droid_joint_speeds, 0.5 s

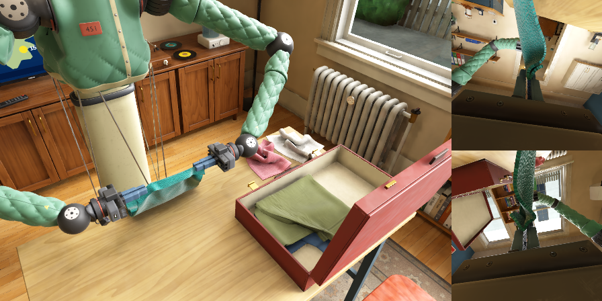R joints 29 54 -64 108 -23 41 -110, 567 -101 187, 0 100 0, -100 0 0, 4. L joints 47 57 -87 108 -3 39 -127, 565 100 187, 0 -100 0, 100 0 0, 6. Torso joints 844. Base. Camera 1314 -293 939, -64 44 -63, 56 83 1

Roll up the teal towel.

[0.11, 0.04, -0.14, 0.02, 0.14, -0.05, 0.37, 0.96, 0.10, 0.01, -0.11, 0.02, 0.09, -0.01, 0.41, 0.98, 0.001, 0.000, 0.000, 0.000]
